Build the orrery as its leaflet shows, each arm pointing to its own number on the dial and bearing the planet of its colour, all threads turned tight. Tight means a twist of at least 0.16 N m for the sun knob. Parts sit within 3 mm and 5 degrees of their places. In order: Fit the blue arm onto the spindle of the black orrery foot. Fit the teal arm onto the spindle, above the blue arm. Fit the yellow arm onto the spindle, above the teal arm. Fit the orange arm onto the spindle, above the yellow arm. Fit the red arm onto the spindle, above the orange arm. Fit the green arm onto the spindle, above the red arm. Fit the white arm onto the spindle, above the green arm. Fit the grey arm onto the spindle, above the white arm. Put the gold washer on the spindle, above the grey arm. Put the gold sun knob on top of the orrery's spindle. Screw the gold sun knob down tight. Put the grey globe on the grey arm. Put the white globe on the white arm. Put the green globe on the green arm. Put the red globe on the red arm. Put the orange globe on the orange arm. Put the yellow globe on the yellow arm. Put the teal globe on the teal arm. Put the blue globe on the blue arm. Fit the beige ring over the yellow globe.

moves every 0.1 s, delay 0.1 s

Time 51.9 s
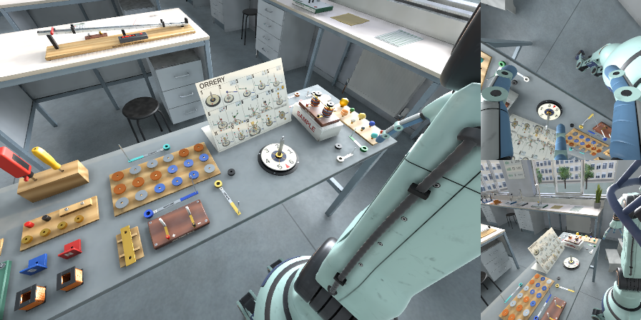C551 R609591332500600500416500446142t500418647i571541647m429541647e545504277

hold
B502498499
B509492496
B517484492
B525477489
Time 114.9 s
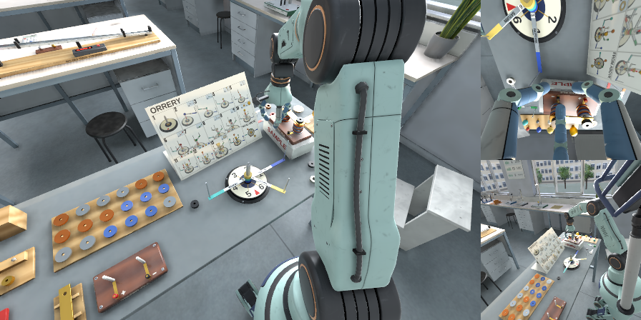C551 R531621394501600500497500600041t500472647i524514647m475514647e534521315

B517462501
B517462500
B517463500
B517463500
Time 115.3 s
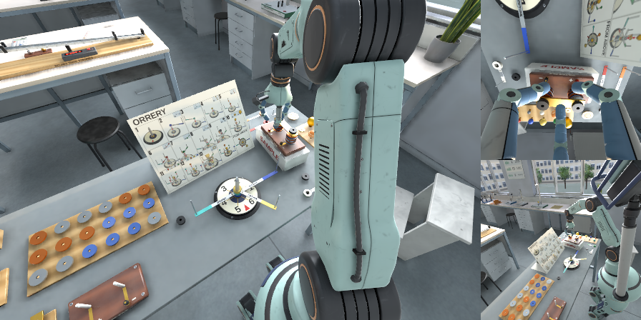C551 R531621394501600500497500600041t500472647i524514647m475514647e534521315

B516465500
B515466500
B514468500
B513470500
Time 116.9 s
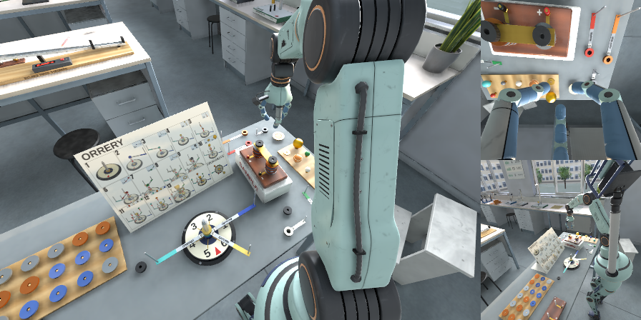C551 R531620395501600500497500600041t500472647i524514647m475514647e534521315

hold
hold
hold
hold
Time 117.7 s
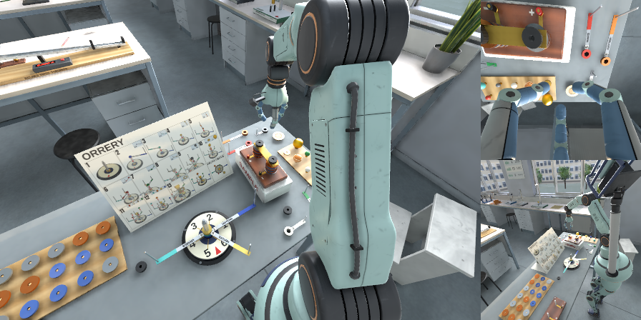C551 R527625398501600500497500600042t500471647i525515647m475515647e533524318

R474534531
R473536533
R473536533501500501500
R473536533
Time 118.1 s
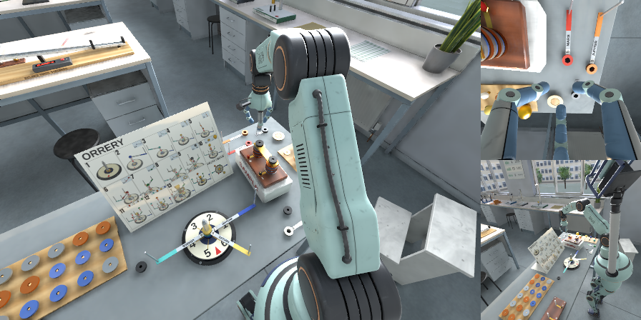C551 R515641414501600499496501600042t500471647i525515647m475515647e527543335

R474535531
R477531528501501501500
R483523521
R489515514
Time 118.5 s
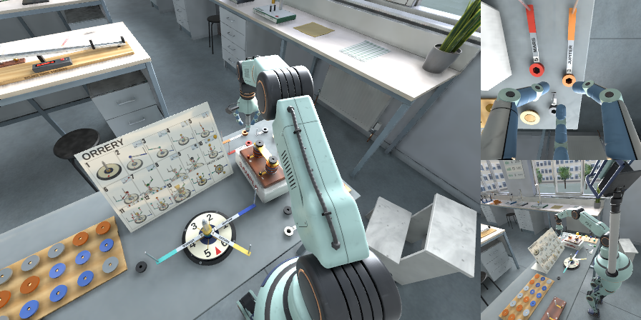C551 R506654424500600499497501600042t500471647i525515647m475515647e523560343

R495507507
R498502502
hold
R500500500
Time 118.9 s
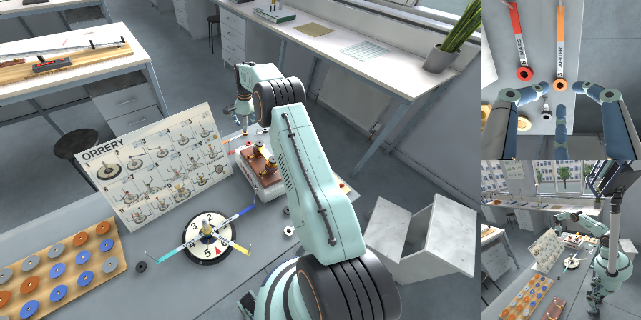C551 R504656427500600500497500600042t500471647i525515647m475515647e521567346

R500501500
R501507500
R502514500
R502519500500501500500
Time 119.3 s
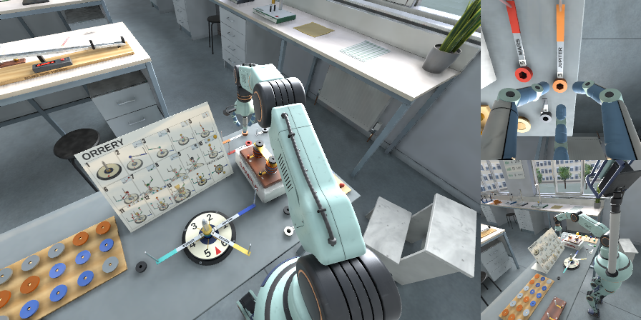C551 R504659427500600500497500600042t500471647i525515647m475515647e521567346

R501519500
R501515500
R500511500
R500506500
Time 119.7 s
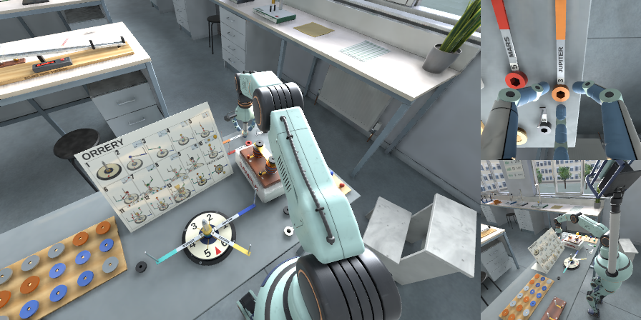C551 R504666427500600500498500600042t500471647i525515647m475515647e521571347

hold
hold
Rt500505500i496497500m505497500
hold
Rt500505500
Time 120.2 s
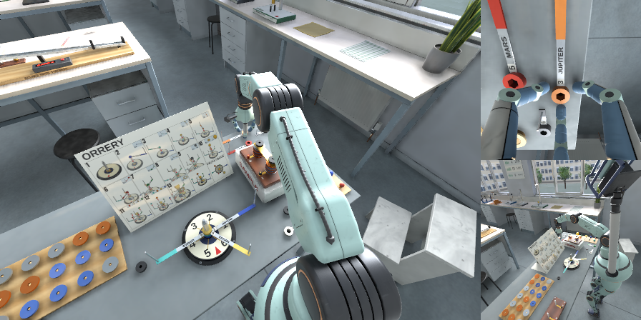C551 R504667427500600500498500600041t500472647i525515646m475515647e521572348

Rt500505500i496498500m505497500
Rt500505500i496498500m505497500
Rt500505500i496498500m505497500
Rt500502500i496498500m503498500
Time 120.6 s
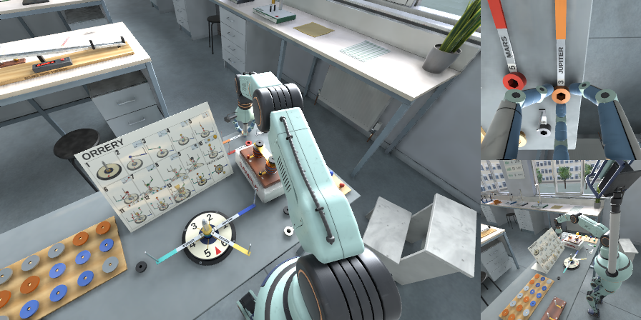C551 R504667427500600500498500600027t500479647i520511647m481511647e521572348

Rt500506497i491495496m509494495
Rt500513493i483490490m518489489
Rt500519490i476486485m525486484
Ri477487486
R500496500
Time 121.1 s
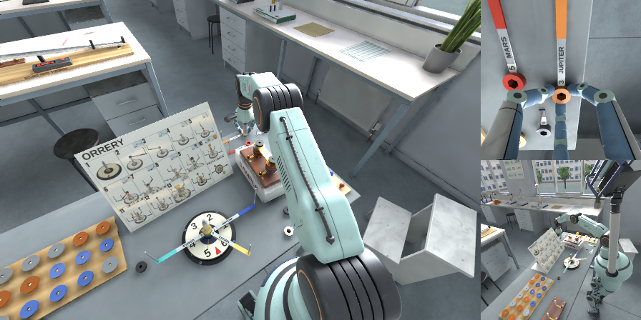C551 R504667427500600500498500600024t500481646i518510646m483509646e521572348

R500491500
R500485500
R500481500
R500482500
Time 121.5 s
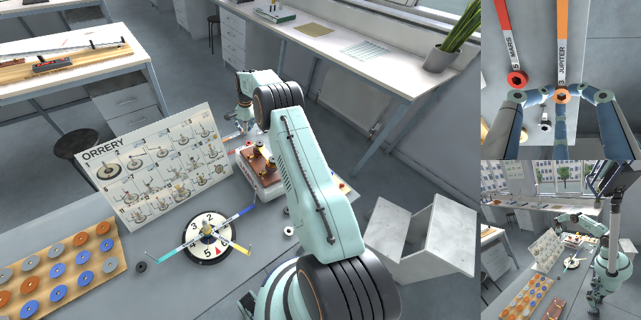C551 R504662427500600500498500600023t500481646i518510646m483509646e521569347

R500485500
R500492500
hold
hold
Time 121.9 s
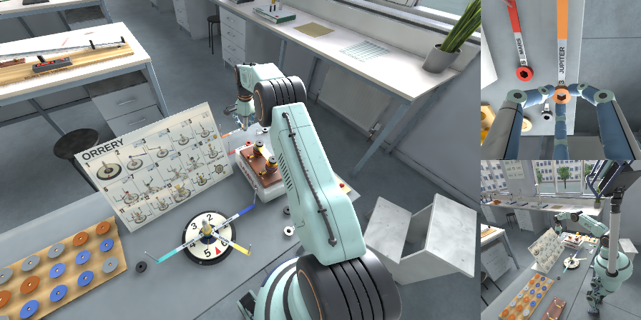C551 R504657427500600500498500600023t500481646i518510646m483509646e522567346

hold
R501488499
R503476496500502500500m524488486
R507465487500505500500
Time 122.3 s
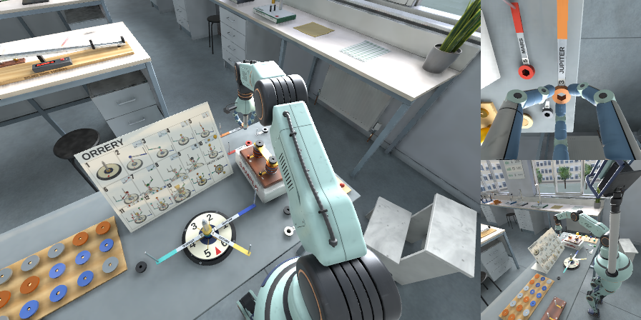C551 R505653427500600500498500600023t500481646i518510646m483509646e522565345

R512458478500508500500
R517456469500512500500
R520461461499515500500
R521467454499518500500
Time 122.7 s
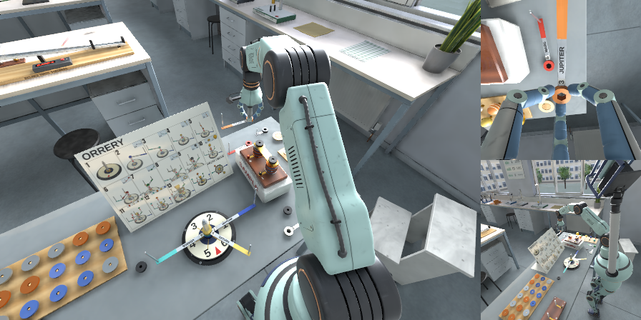C551 R510636416500600501513499599023t500481646i518510646m483510646e525546337

R520472451499520500500
R518476448499520500500
R516479445499521500500
R513482443499522500500
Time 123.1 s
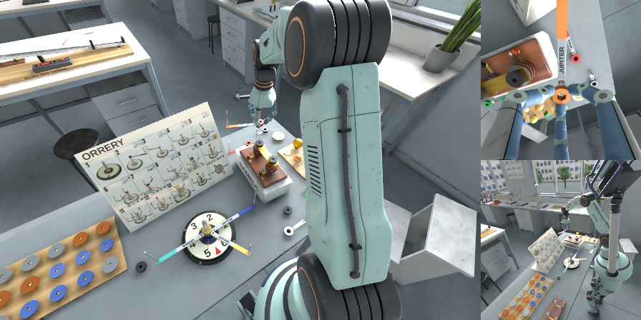C551 R519623391499600501545499589023t500481646i518510646m483510646e530521314

R509485442499522500500
R503488442499521500500
R498490441499520500500
R492492441499519500500
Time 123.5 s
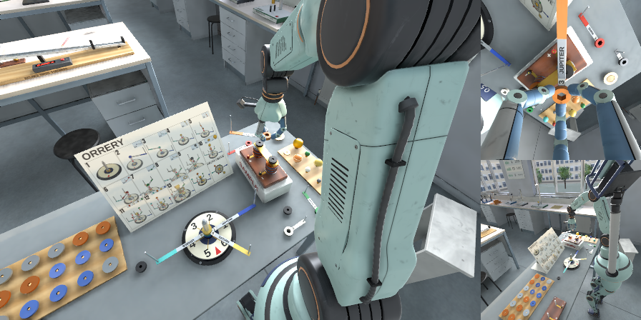C551 R521618369499600501568500573023t500481646i518510646m483510646e532511297

R486494442499517500500
R480496444499514500500
R475498446499511500500
R469501450499508500500
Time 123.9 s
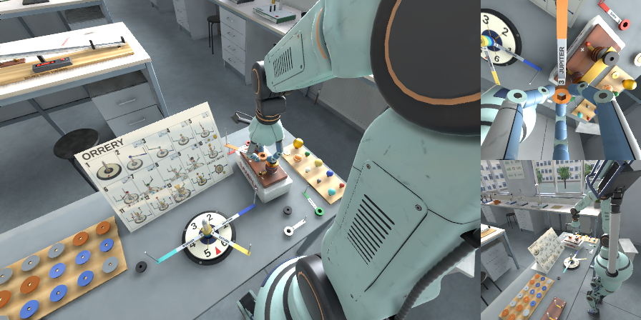C551 R514615344500600501584499555023t500481646i518510646m483510646e534504276

R464503452499505501500m524489486
R460504455499502501500
R457505457
R455508460499498501500
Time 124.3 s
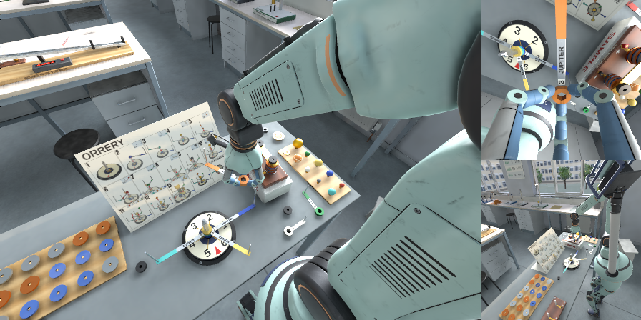C551 R496617321501600501587499550023t500481646i518510646m483510646e539503264

R453510463499497501500
R455513468499498501500
R458515473499498501500
R469515482
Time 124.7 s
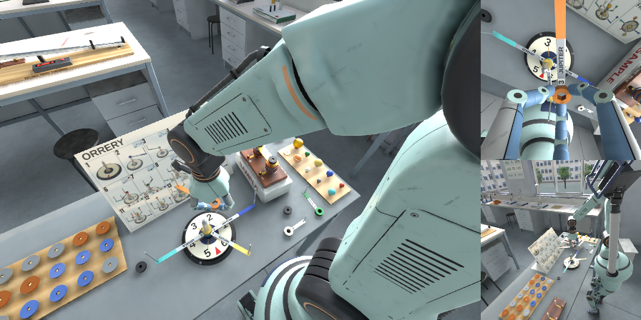C551 R480622308501600501585498552023t500481646i518510646m483510646e536503268

R480514489
R491509495
hold
R500501499500499501500
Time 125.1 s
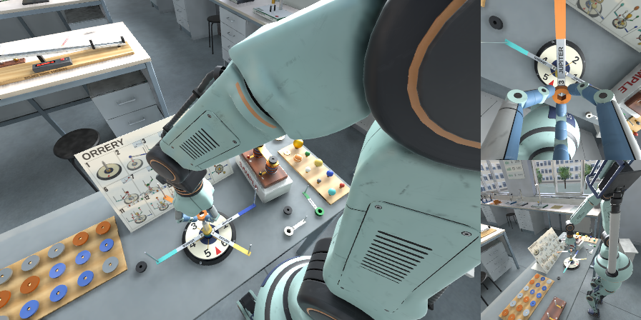C551 R473626304501600501585499553023t500481646i519510646m483510646e529504273

hold
hold
R501509500500502500500
R503519500500503500500i476488485
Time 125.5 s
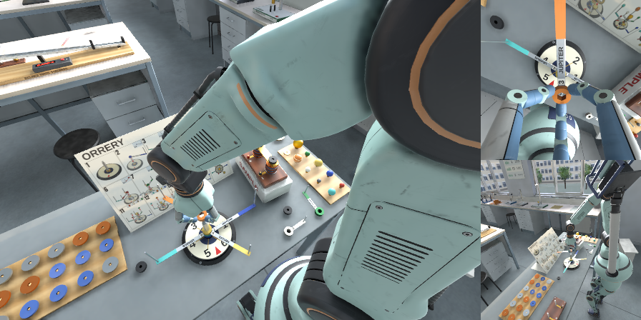C551 R472627304500600501585500553023t500481646i519510646m483510646e529504272

R502522500
R500521500
R500520500
R500522500
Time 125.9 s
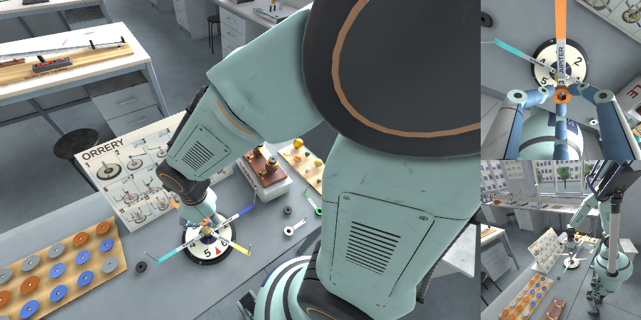C551 R473636304500600501586499551023t500481646i518510646m483510646e523506276

R501527500
R501529500
R501524500
R501516500
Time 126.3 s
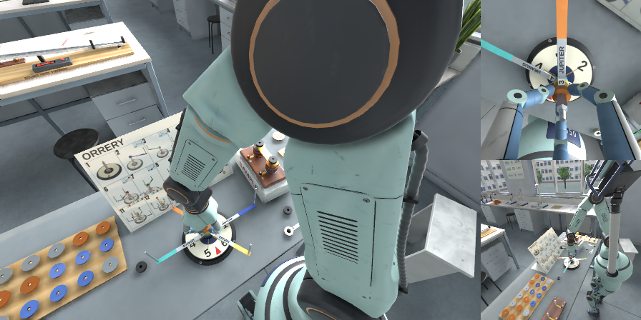C551 R473649304500600501586499551023t500481646i518510646m483509646e512510283

R501508500
hold
hold
R501501500500499500500
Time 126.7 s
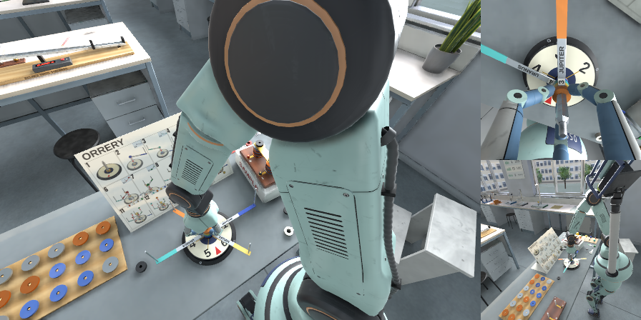C551 R473651304500600501586499551023t500481646i518510646m483509646e511511284

R500501501500497500500
Ri476488486m523490487
hold
hold
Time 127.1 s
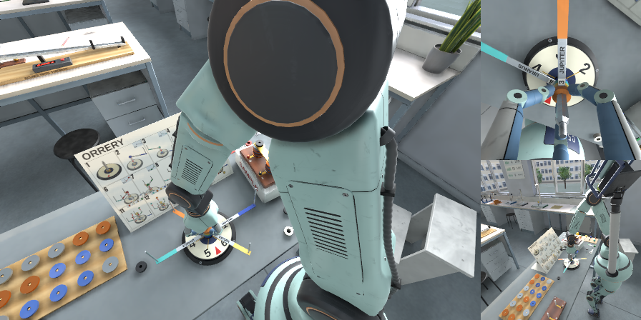C551 R473651304500600501585499553024t500481646i519510646m483510646e510511284

Rt500509496i487494494m512495494
Rt500499500i499500500m501500500
Rt500498500i502501500m498501500
Rt500496500i503502500m497502500
R500500500t500494500i506503500m494504500
Rt500493500i506503500m494504500
Ri503502500
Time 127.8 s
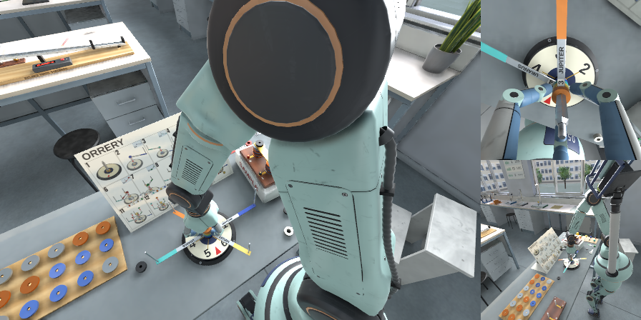C551 R473651304500600501585499553035t500475646i523513646m478512646e510511284

Rt500498500
R500494500
R501483500i500500501
R501469500t500501500i498499500m502499500
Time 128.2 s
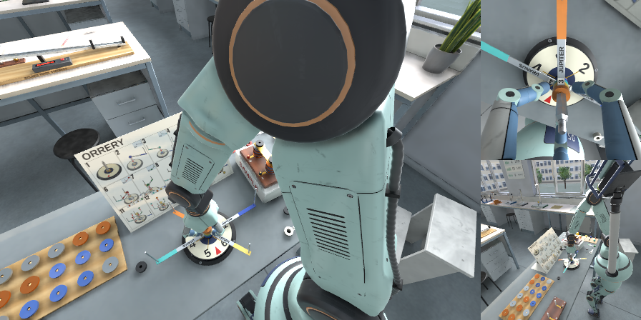C551 R473649304500600501585499553041t500471646i525514646m475514646e511511283

R501458501t500506498i492495497m509495497
R503453509t500502499i496498499m503498499
R508457522500499499500t500499501i501501501m499501501
R512463537499497499500
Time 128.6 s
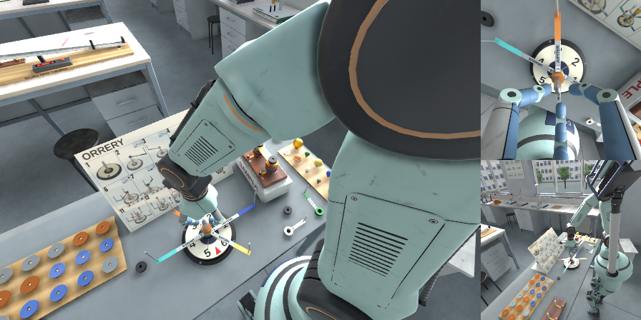C551 R474631307499600501584500554032t500475645i520511645m480511645e525505276

R516472548499496498500
R518479554499495498500
R518486556499494498500
R519490558500493499500
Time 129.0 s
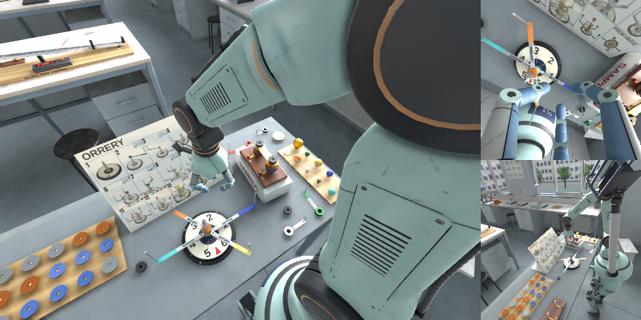C551 R482618331501600499580500560039t500472647i524514647m476514647e528505277

R519495558500491499500
R519499558499490498500
R519502558499489498500
R519506558500488499500
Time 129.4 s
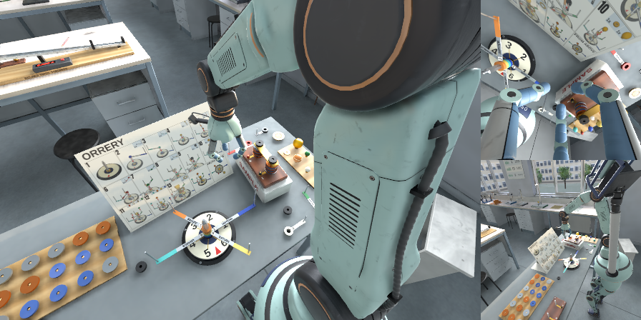C551 R490617353501600497572501570039t500472647i524514647m476514647e525508287

R520509558500487499500
R519513557500486499500
R518518556500486500500
R518523555500486500500
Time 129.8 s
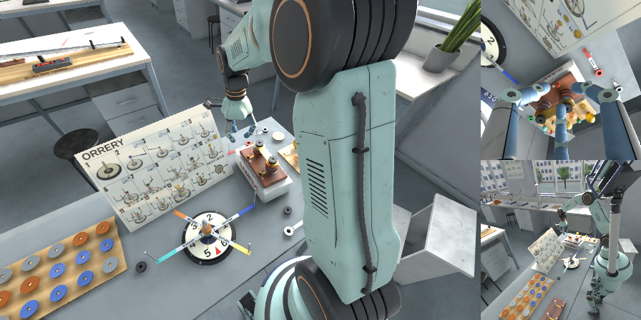C551 R498621378502600496556502583039t500472647i524514647m476514647e522516304

R518528552499486499500
R516535548500487499500
R514542543500488500500
R511547534500490500500
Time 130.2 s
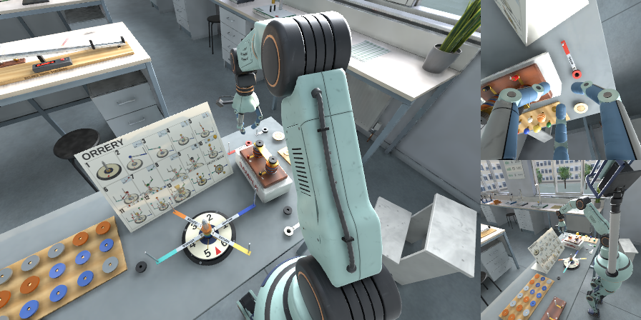C551 R505634399503600495538503592039t500472647i524514647m476514647e522531324

R508550524501492500500
R504545515501495500500
R501534507
R500522502501499500500
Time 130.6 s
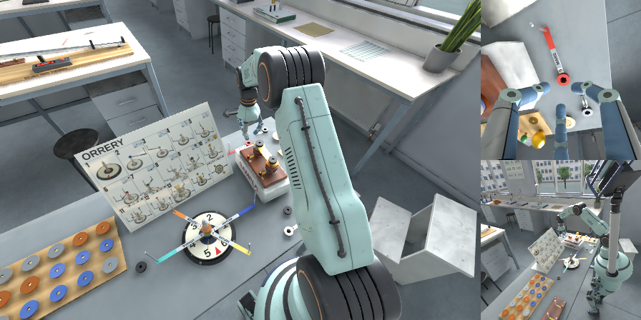C551 R508653409504600495529504596039t500472647i524514647m476514647e522547337

R500509501
hold
hold
hold
R500507500500501500500
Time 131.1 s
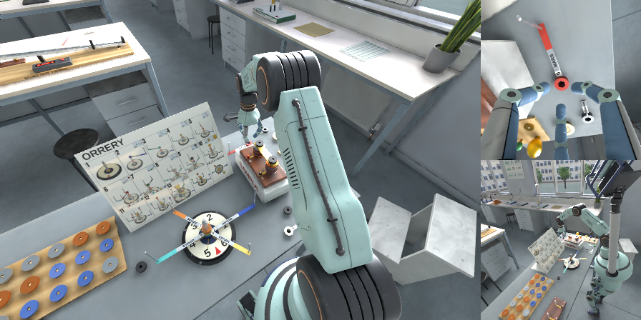C551 R508657409504600495529503596039t500472647i524514647m476514647e522550338

R500515500500502500500
R500519500
R500519499500501500500
R500515499
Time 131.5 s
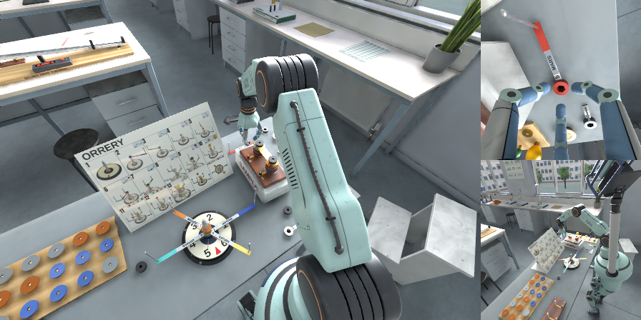C551 R508663409504600495530504595039t500472647i524514647m476514647e521554340

R500511500
hold
R500502500
Ri501501501
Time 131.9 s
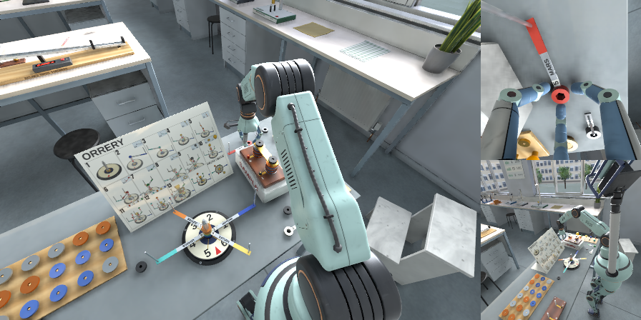C551 R508666409503600496531503595039t500472647i523513646m476514647e521555341

Rt500505500i497498501m504497500
hold
Rt500505500i497498501m504497500
Rt500505500i496497500m505497500
Rt500505500i495497500m505498500
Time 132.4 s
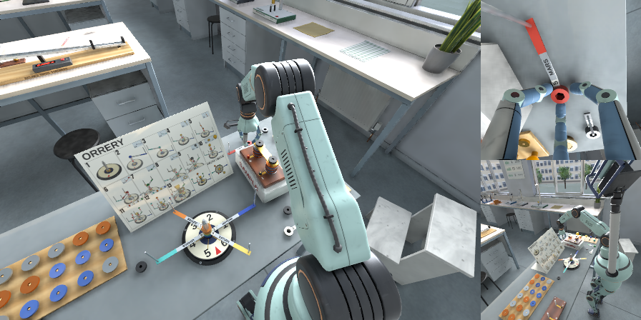C551 R508666409503600496531503595031t500477647i521512647m480511647e521555341

Rt500506500m505497500
Rt500504498i495497498m506497497
Rt500511494i485492492m515491491
Rt500517490i477487486m523487485
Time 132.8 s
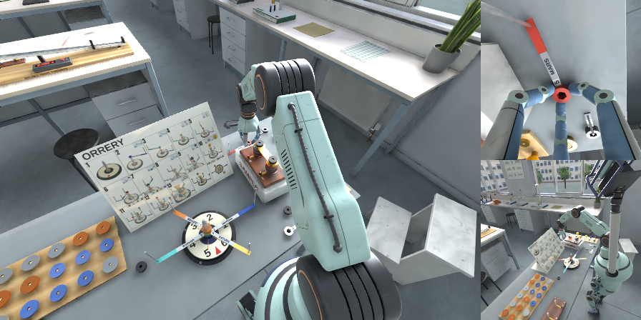C551 R508666409503600496531503595026t500480647i520511647m482510648e521555341

Rt500519490i476486485m524487485
Rt500518491i476487486m523487486
R501497499i477487487
R501492499
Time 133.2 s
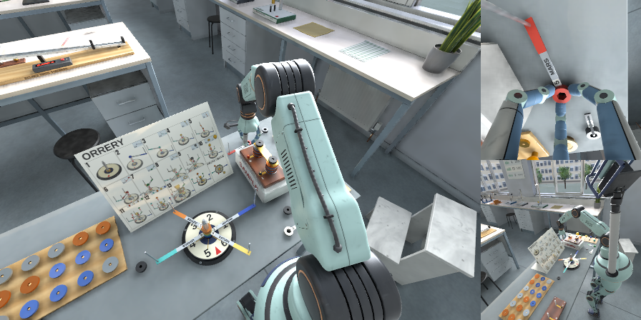C551 R508666409503600496531503595023t500481646i518511646m483509646e521555341

R500485500i477486486m523488486
R500481500
R500481500
R500485500
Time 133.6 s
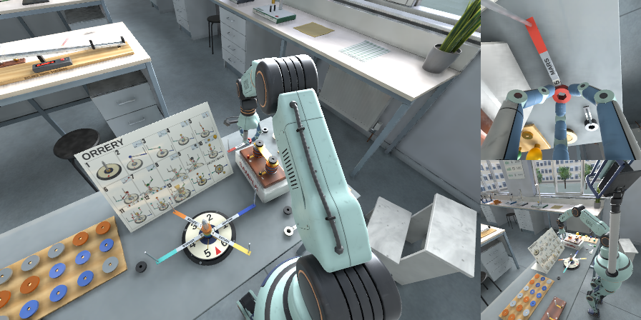C551 R508661409503600496531503595023t500481646i519511646m483509646e522552339

R500492500
hold
hold
R500489499
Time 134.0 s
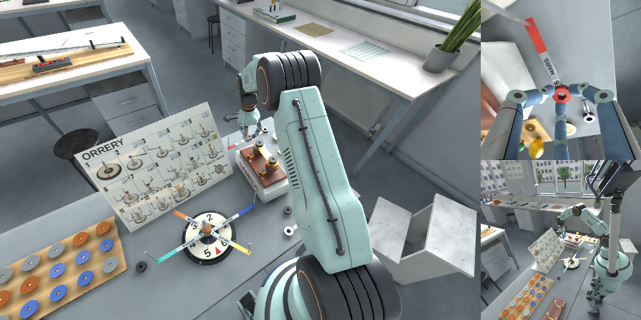C551 R508657409504600495531503595023t500481646i519511646m483509646e522550338

R500475498
R502461493
R503453487
R503449478500499500500
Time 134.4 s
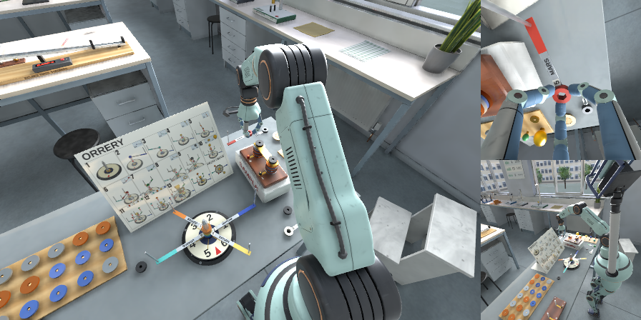C551 R509647408503600496531503595023t500481646i519511646m483509646e523544335

R504452469500497500500
R504457459499496500500
R503464452499496500500
R500472448500494500500
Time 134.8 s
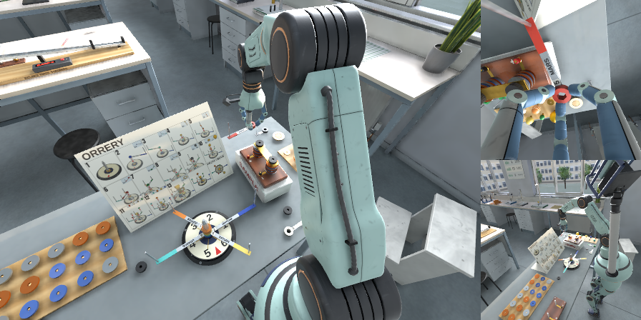C551 R510624392503600497526502596023t500481646i519511646m483509646e526522314

R498479445500493500500
R495486442499491500500
R491491441499490500500
R487496440499488500500
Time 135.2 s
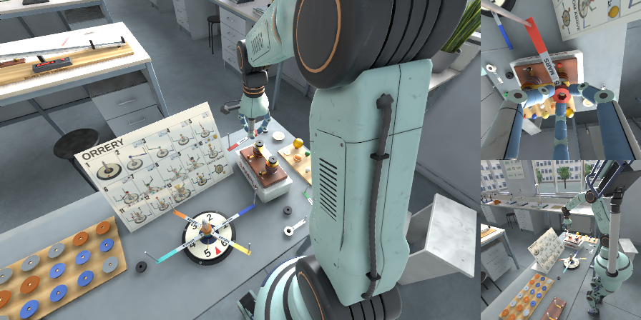C551 R509616371503600498517501599023t500481646i519511646m483509646e528512298

R484499442499486500500
R480503444499484501500m524489486
R477506445499483501500
R473508446499481500500
